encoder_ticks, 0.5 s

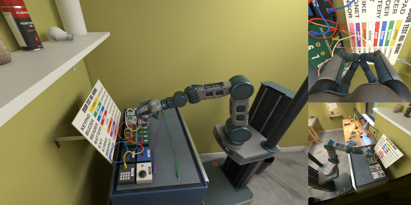R joints -42 68 7 109 -9 0 41, 716 -101 1157, 86 -26 -43, 8 -76 64, 6, tips 0 -13 156, 13 0 156, 0 13 156, -13 0 156. Torso joints 595. Base. Camera 771 561 1676, -19 -81 -55, -97 23 -1
1574,2827,2125,3291,1949,2046,2511,6,0,-13,156,13,0,156,0,13,156,-13,0,156,595,0,0,2048

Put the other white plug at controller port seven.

1560,2863,2156,3408,1926,1906,2474,0,0,13,138,-25,0,125,0,-25,124,25,0,125,595,0,0,2048
